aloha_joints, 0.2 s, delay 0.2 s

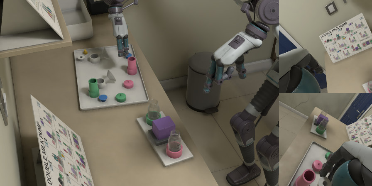R joints 118 80 -98 105 118 -56 -51, 633 -409 121, 0 2 -100, 42 91 2, 28, tips 22 33 153, 34 81 154, 9 81 154. L joints 99 56 -34 120 69 -108 46, 645 295 413, 0 0 -100, -100 0 0, 83, tips 22 14 152, 22 -126 154, 8 -54 93. Torso joints 439. Base. Camera 1371 1058 1213, -38 -67 -64, -87 50 -1
[1.735, 0.979, -0.589, 2.093, 1.197, -1.890, 0.803, 0.70, 0.022, 0.014, 0.152, 0.022, -0.126, 0.154, 0.008, -0.054, 0.093, 2.062, 1.400, -1.716, 1.827, 2.053, -0.973, -0.894, 0.23, 0.022, 0.033, 0.153, 0.034, 0.081, 0.154, 0.009, 0.081, 0.154, 0.439, 0.000, 0.000, 0.000]

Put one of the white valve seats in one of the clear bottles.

[1.731, 0.981, -0.589, 2.094, 1.197, -1.887, 0.803, 0.70, 0.022, 0.014, 0.152, 0.022, -0.130, 0.153, 0.008, -0.054, 0.093, 2.076, 1.276, -1.710, 1.917, 1.933, -0.899, -0.647, 0.11, 0.022, 0.037, 0.152, 0.034, 0.078, 0.154, 0.009, 0.079, 0.153, 0.439, 0.000, 0.000, 0.000]
